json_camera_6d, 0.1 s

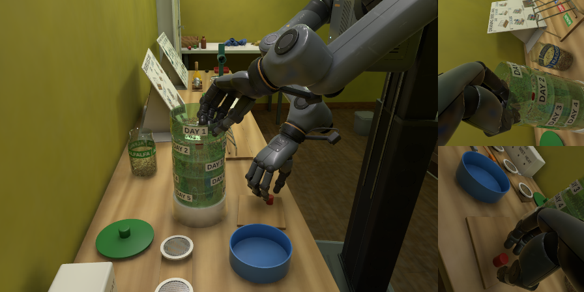R 126 110 776, -9 89 45, -80 21 -57, 29, tips 17 24 124, 26 69 125, 6 70 125, -15 69 121. L -6 -37 631, -53 80 28, 40 53 -75, 0, tips 17 -40 122, 24 -53 124, 6 -51 124, -13 -53 121. Base. Camera 1273, 1 -90 -43
{"right": {"position": [0.126, 0.110, 0.776], "rotation": [0.598, 0.404, -0.693, -0.797, 0.206, -0.567], "gripper": 0.029, "thumb": [0.017, 0.024, 0.124], "index": [0.026, 0.069, 0.125], "middle": [0.006, 0.070, 0.125], "ring": [-0.015, 0.069, 0.121]}, "left": {"position": [-0.006, -0.037, 0.631], "rotation": [0.746, 0.285, 0.602, 0.402, 0.528, -0.748], "gripper": 0.000, "thumb": [0.017, -0.040, 0.122], "index": [0.024, -0.053, 0.124], "middle": [0.006, -0.051, 0.124], "ring": [-0.013, -0.053, 0.121]}, "base": [0.000, 0.000, 0.000]}

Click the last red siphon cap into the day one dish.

{"right": {"position": [0.127, 0.119, 0.781], "rotation": [0.597, 0.404, -0.693, -0.797, 0.203, -0.569], "gripper": 0.021, "thumb": [0.017, 0.030, 0.124], "index": [0.025, 0.064, 0.125], "middle": [0.006, 0.066, 0.125], "ring": [-0.014, 0.064, 0.121]}, "left": {"position": [-0.006, -0.033, 0.633], "rotation": [0.746, 0.291, 0.599, 0.402, 0.522, -0.753], "gripper": 0.000, "thumb": [0.023, -0.076, 0.102], "index": [0.022, -0.032, 0.113], "middle": [0.006, -0.041, 0.118], "ring": [-0.012, -0.046, 0.117]}, "base": [0.000, 0.000, 0.000]}
